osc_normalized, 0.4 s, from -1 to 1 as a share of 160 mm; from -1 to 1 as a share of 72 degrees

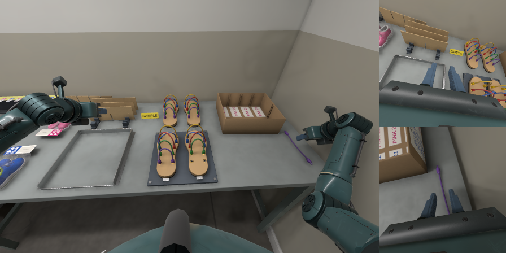R 540 -547 66, 54 -4 -84, -5 -100 1, 30. L 591 306 216, 80 -7 -60, -5 -100 5, 31. Base. Camera 113 -5 540, 75 -5 -66, -7 -100 0

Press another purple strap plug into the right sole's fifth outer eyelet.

[0.179, -0.003, -0.097, 0.015, -0.067, 0.042, 0.45, 0.000, 0.000, 0.000, 0.000, 0.000, 0.000, 0.45, 0.000, 0.000, 0.000]
